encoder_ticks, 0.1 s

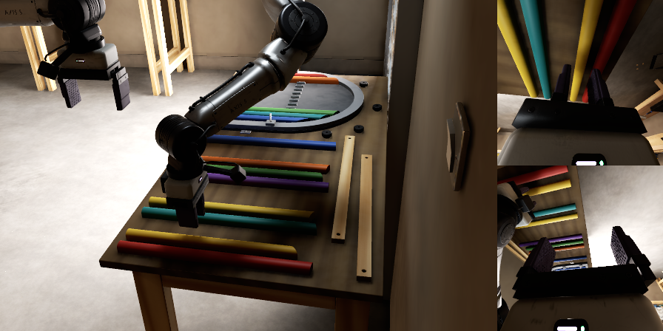R joints 65 7 -85 93 65 -92 84, 443 74 298, 0 0 -100, 0 -100 0, 94. L joints 34 35 -64 79 49 -72 -51, 478 250 73, -1 0 -100, 100 -1 -1, 30. Torso joints 619. Base. Camera 1254 589 669, -83 -23 -50, -24 97 -6
2787,2125,1076,3101,2790,997,3006,94,2436,2446,1319,2943,2602,1226,1472,30,619,0,0,2048

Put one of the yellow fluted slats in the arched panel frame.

2787,2125,1076,3101,2790,997,3006,94,2427,2428,1317,2884,2594,1268,1450,30,619,0,0,2048
